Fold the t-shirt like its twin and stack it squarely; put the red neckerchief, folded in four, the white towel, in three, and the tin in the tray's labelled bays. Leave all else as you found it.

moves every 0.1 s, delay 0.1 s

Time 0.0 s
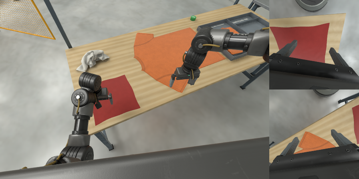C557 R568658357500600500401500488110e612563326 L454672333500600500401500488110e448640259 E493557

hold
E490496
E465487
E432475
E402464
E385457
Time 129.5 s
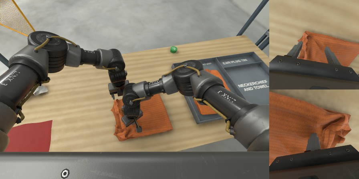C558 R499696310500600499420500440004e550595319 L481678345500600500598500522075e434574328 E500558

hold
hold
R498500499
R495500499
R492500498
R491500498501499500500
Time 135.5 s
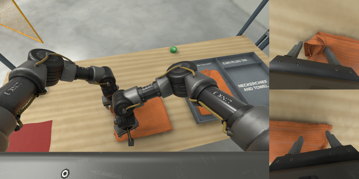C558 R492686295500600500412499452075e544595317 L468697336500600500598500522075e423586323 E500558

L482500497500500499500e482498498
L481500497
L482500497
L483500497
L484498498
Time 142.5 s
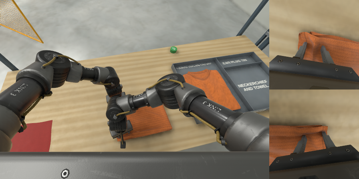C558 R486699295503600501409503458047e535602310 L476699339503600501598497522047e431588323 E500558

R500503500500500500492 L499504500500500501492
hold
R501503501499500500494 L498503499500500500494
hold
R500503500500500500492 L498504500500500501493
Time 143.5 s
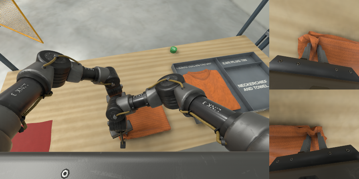C558 R485699295503600501409503458018e535602310 L476699339503600501598497522017e431588323 E500558

R501503500500500500492 L498504500499500500493
L498504500499500501500
L499504500500500501494
R501503501 L499503500500500501494
hold
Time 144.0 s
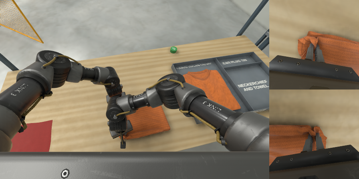C558 R485699295503600501409503458012e536602310 L476699339502600501598498522007e431588323 E500558

R501504501499500500490 L499504500
hold
R501503501500500500497
hold
hold
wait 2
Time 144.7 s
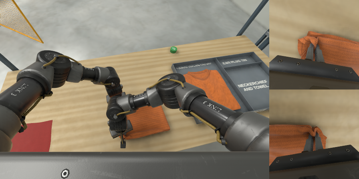C558 R485699295502600501409502458009e536602310 L476699339502600501598498522007e431588323 E500558

hold
hold
hold
hold
hold
R501503500
hold
hold
hold
hold
hold
hold
R501504501
hold
R501503500
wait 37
R501502501 L499501500
R501499501500499500500e503504499 L499499500
R502495501 L499496500
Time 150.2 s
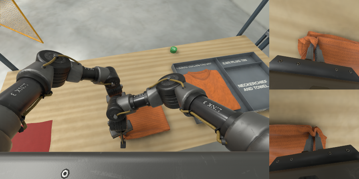C558 R486698295502600501409502458008e537603310 L476698339502600501598498522007e431588323 E500558

R502492500499498500500 L500491500
R501488500499497501500 L501487500499499501500
R501486500500497501500 L501486500
R501486500500497501500 L501487500500500501500
R501489500 L501489500500500501500
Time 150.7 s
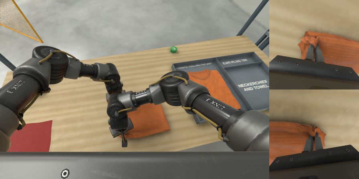C558 R486691295501600500411501454008e539600312 L476692339501600500597499522007e430584324 E500558

R501492500500498500500 L501491500
R501494500 L501494500
R500497500499499500500 L500497500
hold
hold
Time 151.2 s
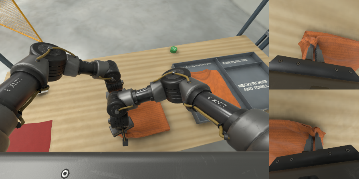C558 R486689295501600500412501452008e539599313 L476690339501600500597499522007e430582325 E500558

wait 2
R500501499 L500502500
R499503499500501500500 L500504500
R499506499500502501500 L499507499500500501500
R499509499500502501500 L499509499
R499511500501502500500 L499511499
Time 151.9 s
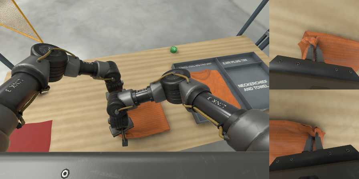C558 R486691295500600499411500454008e540600313 L476692339500600500597500523007e431584324 E500558

R498512500501503500500 L499511500500501500500
R498511499500503501500 L498511500
R499510499500502501500 L499509499
R499508500500502500500 L499507499
R499505500 L499505500
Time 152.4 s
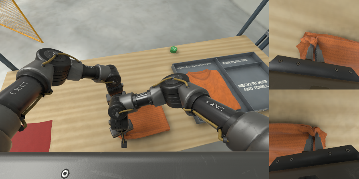C558 R485697295500600500409500458008e539604310 L476697339500600500598500522007e432587323 E500558

L499503500
hold
R500501500 L500501500
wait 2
R500501499500500500508 L499501500500500500509
hold
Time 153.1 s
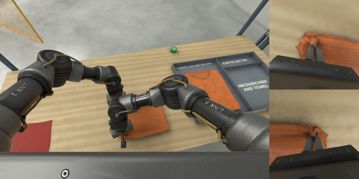C558 R485698295500600500409500458014e539604310 L475698339500600500598500522007e432588323 E500558

hold
hold
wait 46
R500500500500500500511 L500500500500500500511
hold
hold
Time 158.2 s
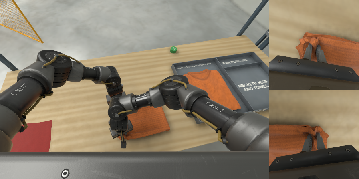C558 R485698295500600500409500458019e539604310 L475698339500600500598500522016e432588323 E500558

hold
hold
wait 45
R500500500500500500511 L501501500500500500511
hold
hold
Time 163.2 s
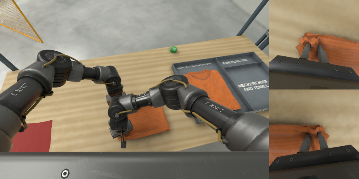C558 R485698295500600500409500458038e539604310 L476698339500600500598500522037e432588323 E500558

L500500500
R500500500500500500511 L500500500500500500512
hold
hold
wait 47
R500500500500500501511 L500500500500500500511
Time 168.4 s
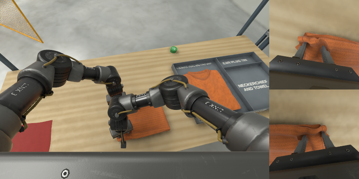C558 R485698295500600500409500458049e539604310 L476698339500600500598500522049e432588323 E500558

hold
R501501501
hold
hold
R500500500
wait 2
R500497500500499499500 L500498500
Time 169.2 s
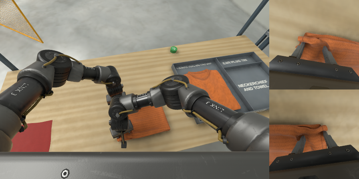C558 R485698295499600500409499458060e539604310 L475698339500600500598500522060e432588323 E500558

R500494500500498499500 L499494500
R499490500500496500500 L497490500
R498487499500494500500 L496487499
R496484499500492500500e493487506 L494484499
R494483499500491499500 L492483498
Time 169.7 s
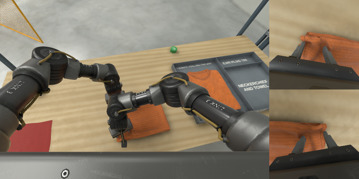C558 R484692295500600500413500451060e538600312 L474693338500600500598500522060e428584324 E500558

R494484499500492499500 L491484498
R495487498500493500500 L491487498
R497490498500494500500 L493490499
R498493499500496500500 L496493499
R498496500 L498496499
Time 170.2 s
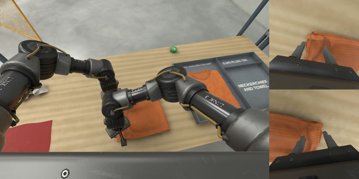C558 R482686294500600500419501441060e535596313 L470686338500600500598500522060e423580325 E500558

hold
R500500500
hold
hold
R501500500 L502500500 B500500501
R502500500 L503500500 B500500504
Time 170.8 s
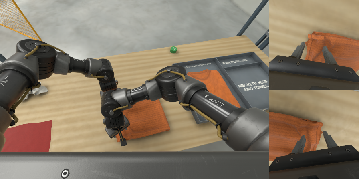C558 R482686294500600500420500441060e534596313 L470686338500600500598500522060e423579325 E500558

R502500500500501500500 L503500501500501500500 B500500508
R502500501 L504500501 B500500512
R503500501500502500500 L506500501500502500500 B500500515
R505500501500502500500 L508500502500502500500 B500500517
R507500501500503500500 L511500502500503500500 B500500519
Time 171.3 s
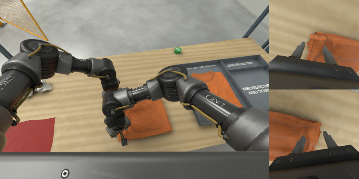C558 R484686294500600500418500443060e536596314 L473686338500600500598500519060e426580326 E500558

R509500502500503500500 L514500503500503500500e515498502 B500500521
R510500502500503500500 L515500503500503500500e517497502 B500500521
R510500502500504500500 L516499503500504500500 B500500521
R510500501500504500500 L516499503500504500500 B500500520
R511500501500504500500 L516500503500504500500 B500500517
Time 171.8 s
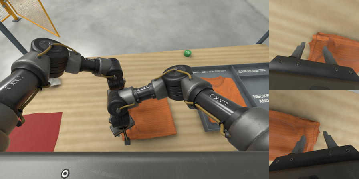C558 R489686296500600500414500448060e542597315 L481686340500600500599500512060e435579327 E500558

R511500501500504500500 L516500502501504500500 B500500515
R510500502500504500500 L515500502501503500500 B500500512
R508500501500503500500 L513500502500503500500 B500500509
R506500501500502500500 L511500501 B500500505
R505500500500502500500 L509500500500502500500
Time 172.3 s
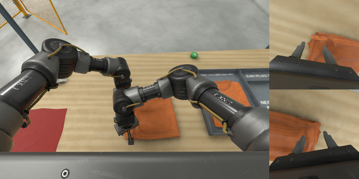C558 R493686296500600500412500453060e546597316 L488686341500600500600500507060e441580326 E500558

R505500500 L507499501
R504500500500501500500 L505499501500501500500
L504500500500501500500
hold
hold
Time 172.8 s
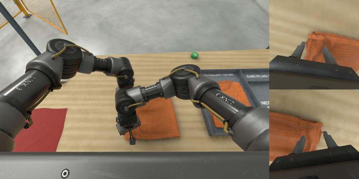C558 R494686296500600500411500455060e547598317 L490686341500600500600500505060e444580326 E500558

hold
R499502499500500499500 L500502500500500499500
R499504499501500498500 L499504500500501498500
R498506498501500498500 L498506500500501497500
R497508498502500497500 L497508500500501496500
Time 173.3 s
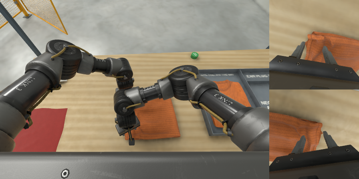C558 R494688296503600501411503455060e545598316 L489688341503600500600497504060e442581326 E500558

R496511498502500496500 L497511501501501495500
R495513498502500495500 L496512501501502495500
R497513498502500496500 L497513500500502495500
R498513498502500497500 L498514500500501496500
R499512499 L500513501
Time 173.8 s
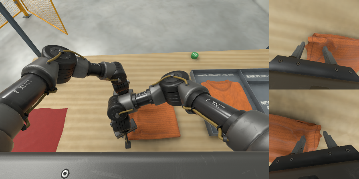C558 R492695295510599505411511455060e538602311 L488695342511599500599489502060e437586324 E500558

R501511499 L502510500500500499500
R502509500 L502508500
R501506500 L501506500
R500503500
hold
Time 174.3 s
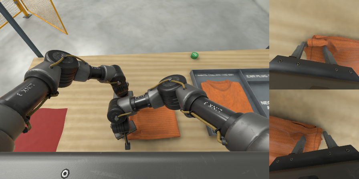C558 R492698295510599505411511455060e537604309 L489698342511599500599489502060e438588323 E500558

hold
L500501500
hold
R500501500
R500502500 L500502499
R500503500 L500503500
R501503500
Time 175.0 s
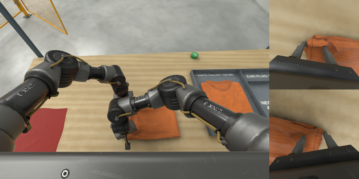C558 R492699295510599505411511455060e537604309 L489698342511599500599489502060e438589323 E500558

R501503500 L500502500
R501504500
R500504500 L500502499
hold
L500502500
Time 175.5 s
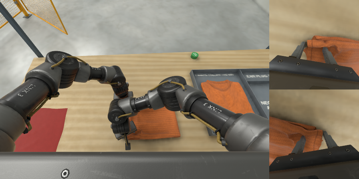C558 R493700295510599505411511455060e537605309 L489699342511599500599489502060e438589323 E500558

R501503500500500500500 L500502501
hold
L500502500
hold
hold
L500502501
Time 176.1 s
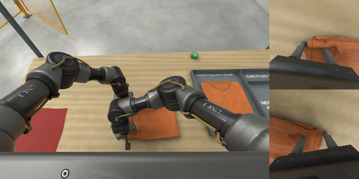C558 R493700295510599505411511455060e537605309 L489700342512599500599488502060e438590323 E500558

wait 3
R501503500500500500490 L500502500500500500494
R501503500500500499490
R501503500500500499490 L500502500500500500490
R499503500500500499500 L499502500500500500500
R499503500500500499490 L498503501500500499490
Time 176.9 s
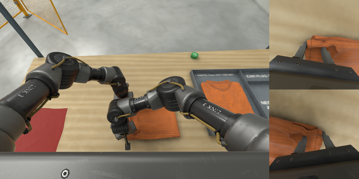C558 R493700295511599506412513455050e536605308 L489700342513599500599487502048e438590323 E500558

R500503500501500499500 L498503501500500499490
R500503500501500499492 L498503501500500499496
R499503500501500498500 L498503500500500498500
R498503499500500498494 L498504500500500498492
R499504499501500498500 L498504500500500497500
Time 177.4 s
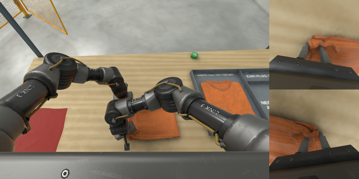C558 R493700295516598508412518455029e532605307 L489700342517599500598483502028e435590322 E500558

R499504499501500498492 L498503501500500497494
R499503499501500497500 L498504501500500497500
R499503500501500497493 L499504501500500496493
R499503500501500498500
R500503500500500499492 L499503500500500499493
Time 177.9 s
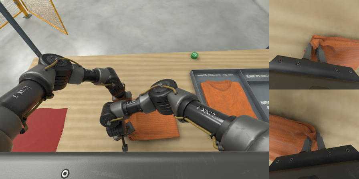C558 R493700296521597511413524456017e528605305 L489700342524597501597476501017e431591322 E500558

hold
R500504499499500501494 L500504500500499501494
R500503499499500501494 L499504500500499501494
L499504500
R499504499
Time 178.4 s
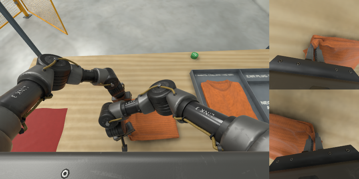C558 R493700296521597511414524456008e528605305 L489700342524597501597476502006e430591322 E500558

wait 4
R499503499
hold
hold
hold
R499504499
hold
hold
hold
L500505500
R499503499
L499504500
hold
R499504499
hold
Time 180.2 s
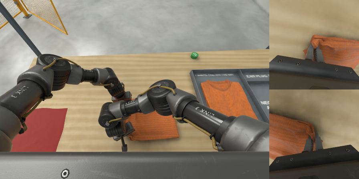C558 R493700296521597511414524456008e528605305 L489700342524597501597476502006e430591322 E500558

hold
hold
hold
R499503499
hold
hold
R499504499
hold
hold
hold
hold
R499503499
hold
hold
R499504499
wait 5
R499503499
hold
hold
R499504499
hold
hold
hold
hold
R499503499
hold
hold
hold
R500501499499500502500 L500502500
R500499499 L500499500500500502500
R501495499498500503500 L500495501500500504500
R501491499497499504500 L501491501500500505490
R502487499497499506500 L503487500500499506500
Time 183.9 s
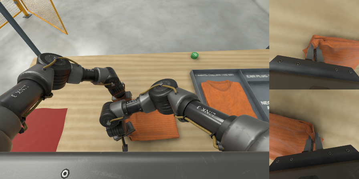C558 R493698295518598509413521455008e532604307 L489698342520598501598480502006e432589322 E500558

R502485499497499506500 L503485500499499506500
R502484499497499506500e516488515 L502484500499499507500
R502485499497499506500e513483516 L502484500500499507500
R502485499497499506500e515485515 L501484500500499507500
R502484499496499505500 L502484500500499506500
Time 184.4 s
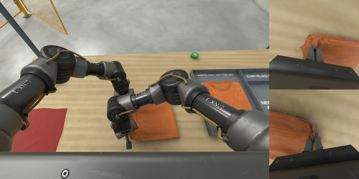C558 R494689294507600504412508452008e540597314 L490689342508600501600492504005e438583325 E500558

R502485499496499505500 L502486500499500506500
R502488499497500505500 L502488500499500505500
R501491500 L501491500500499504500
R500494500499500502500 L501494500500499503500
R500497499499499501500 L500497500500500502500
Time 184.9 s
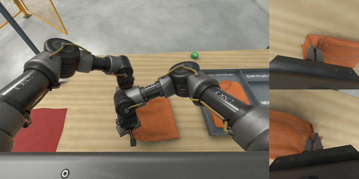C558 R495683294500600500412500452007e546595318 L491684342501600500600499505005e443579326 E500558

hold
hold
hold
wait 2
R499502500 L501502500500500499500
R499505500 L502505500500500498500
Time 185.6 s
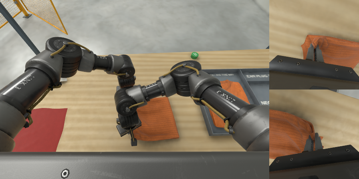C558 R495683294500600500413500451007e547595318 L491683342500600500600500505005e444579326 E500558

R499508500500501500500 L502508500500500497500
R499510500 L503510501500500497500
R499513500500501500500 L505513501500500495500
R499515500500501501500 L506515501501500494500
R499516500 L505516501501500494500
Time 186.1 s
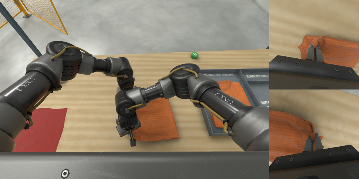C558 R494688295500600500412500452007e547599316 L493688342507600500600494505005e442583325 E500558

R499515500500501500500 L505515501501499494500
R499514500 L505513501501499495500
R499512500500501500500 L504512501500500495500
R499509500 L503509501500500496500
R499506500 L503507501
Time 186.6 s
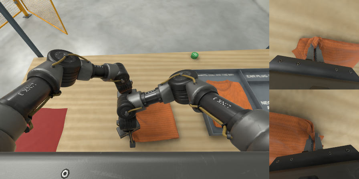C558 R494696295500600500411500454007e547602313 L495696343516599500599484505005e440589323 E500558

hold
L501501500500500499500
R501501500
hold
hold
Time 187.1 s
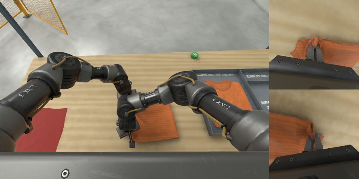C558 R494697295500600500411500454007e547603313 L496697343517598501598483506005e440590322 E500558

hold
L501501500500500500510
L501501500500500500503
L501501500500500500515
hold
L500501500501500500530
